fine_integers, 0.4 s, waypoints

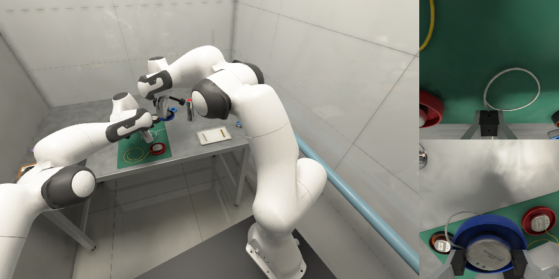R 765 -207 150, 0 0 -100, -89 46 0, 50. L 770 -90 36, 8 -25 -96, 100 4 7, 0. Camera -89 -37 719, 66 -33 -67, -45 -89 0
76464,-20736,15032,-16244,26853,38,5012,76966,-9025,3572,20208,20786,-1824,0

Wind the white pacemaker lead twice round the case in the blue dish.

76898,-19869,14080,-6140,30802,-45,3783,77080,-6890,3585,22409,19200,-1436,8
